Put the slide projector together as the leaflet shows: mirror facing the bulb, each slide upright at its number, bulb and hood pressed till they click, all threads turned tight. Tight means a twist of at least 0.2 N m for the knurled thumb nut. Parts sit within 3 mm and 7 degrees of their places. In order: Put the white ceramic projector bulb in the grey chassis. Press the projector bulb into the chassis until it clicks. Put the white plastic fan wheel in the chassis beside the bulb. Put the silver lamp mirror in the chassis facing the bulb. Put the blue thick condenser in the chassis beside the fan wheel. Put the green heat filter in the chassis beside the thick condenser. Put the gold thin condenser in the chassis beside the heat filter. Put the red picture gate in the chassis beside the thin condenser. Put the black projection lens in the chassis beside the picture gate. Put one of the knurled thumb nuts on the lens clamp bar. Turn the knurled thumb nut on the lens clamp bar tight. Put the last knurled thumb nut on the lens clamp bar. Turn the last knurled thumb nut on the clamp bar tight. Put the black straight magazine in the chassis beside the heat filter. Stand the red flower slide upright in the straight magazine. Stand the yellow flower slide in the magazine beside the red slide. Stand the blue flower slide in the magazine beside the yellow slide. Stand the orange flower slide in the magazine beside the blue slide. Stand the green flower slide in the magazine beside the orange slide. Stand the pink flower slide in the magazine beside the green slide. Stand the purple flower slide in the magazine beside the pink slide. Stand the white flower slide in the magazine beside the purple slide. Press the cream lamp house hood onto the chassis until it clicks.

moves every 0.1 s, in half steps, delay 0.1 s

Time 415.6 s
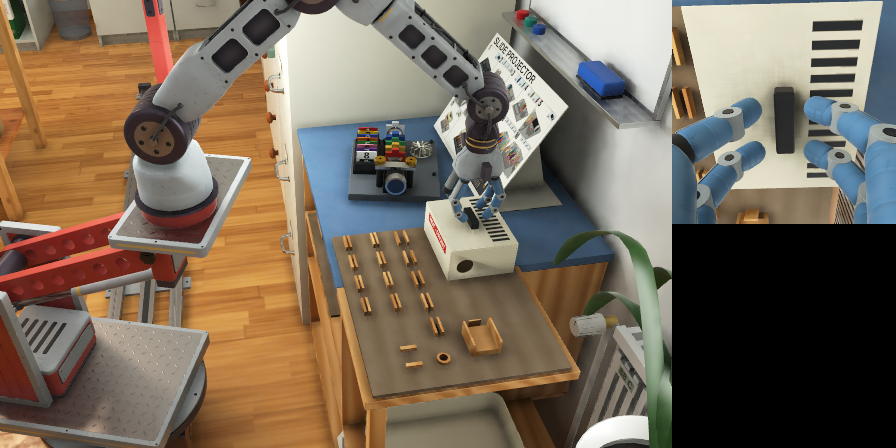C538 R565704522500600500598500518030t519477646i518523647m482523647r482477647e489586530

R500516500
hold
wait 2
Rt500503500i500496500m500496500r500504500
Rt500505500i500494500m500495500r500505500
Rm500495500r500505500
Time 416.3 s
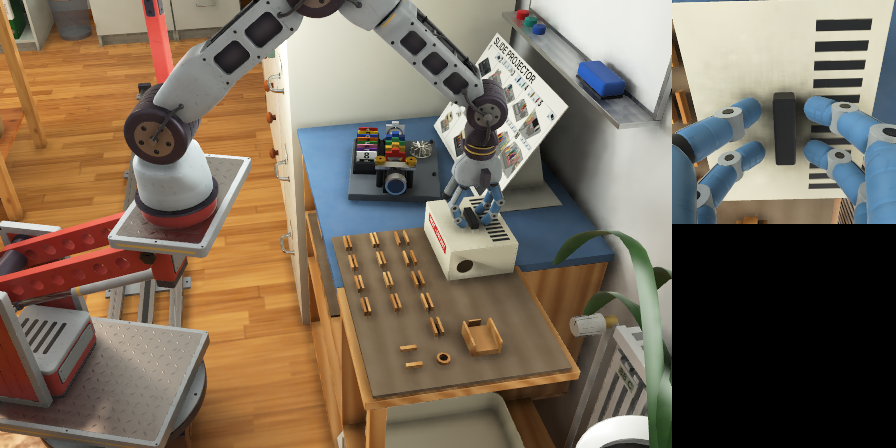C538 R565706522500600500598500518027t519479646i518521647m482521647r482478647e490587530

Rt500505500i500494500m500495500r500506500
Rt500504500i500494500m500495500r500505500
Rt500505500i500494500m500495500r500506500
Rt500504500i500499499m500495500r500506500
Rt499500500i500497499m500498500r500502500
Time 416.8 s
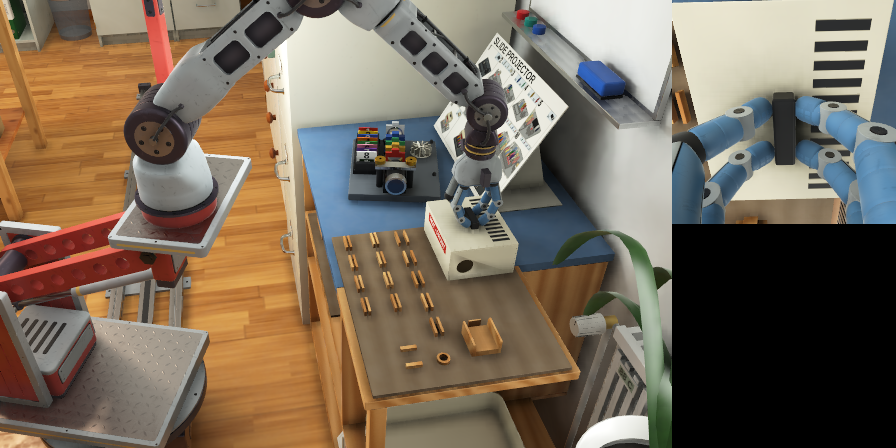C538 R566706522500600500598500518014t519485646i518515648m482515647r482485647e490587530

Rt500505498i500488495m500490496r500510496
Rt500511495i500479491m500481491r500518491
Rt500516493i500474488m500476488r500523488
Rt500515493
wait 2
R500474500
R500450500
R500432500
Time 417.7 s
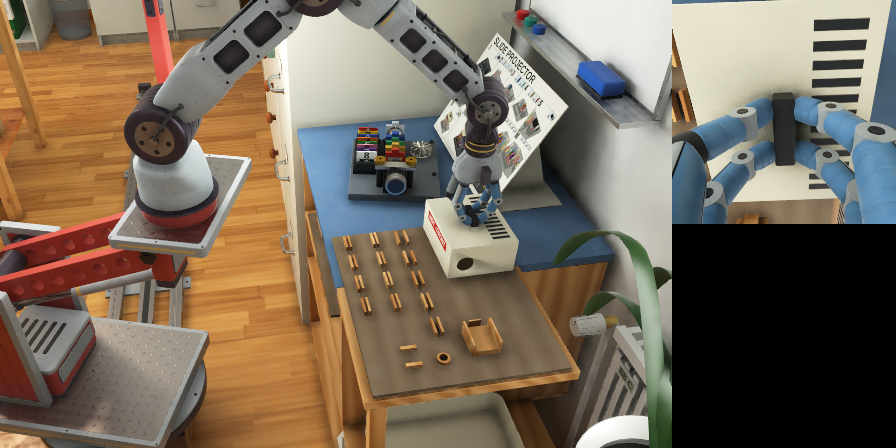C538 R565702522500600500598500518010t518487646i518513647m482513646r482487646e489586530

R502428500
R500424500
R499426504
R494428525
R488432550500504500500
